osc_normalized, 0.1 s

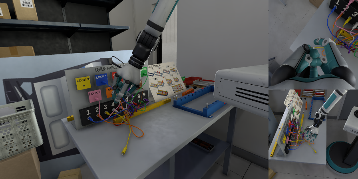R 408 446 205, 12 52 -85, 15 -85 -50, 26, tips 0 17 120, 15 -5 147, -15 -21 74, 13 -15 97, -16 -5 147. Base. Camera -130 504 386, 94 -23 -27, -26 -96 -7

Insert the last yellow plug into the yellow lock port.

[-0.041, -0.013, -0.075, -0.018, 0.032, 0.191, 0.59, 0.000, 0.000, 0.000, 0.000, 0.000, 0.000, 0.000, 0.000, 0.000, 0.000, 0.000, 0.000, 0.000, 0.000, 0.000, 0.000, 0.000, 0.000]
